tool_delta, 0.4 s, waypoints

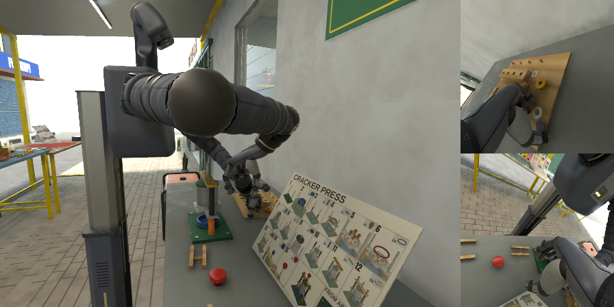R 35 214 625, 0 100 0, -90 0 43, 50, tips 15 14 125, 24 79 125, 6 79 126, -10 40 66, -21 39 59. L 117 462 1010, 0 100 0, -52 0 -86, 22, tips 17 -21 107, 17 -72 108, 7 -44 74, -10 -40 66, -21 -39 59. Base. Camera 466, 0 17 98, 100 -1 0

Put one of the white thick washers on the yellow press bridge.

R501500500500500500499t500500500i500500500m500500500r500500500l500500500 L500500502500500500493t500496500i501506500m500500500r500500499l500500500 B500500499
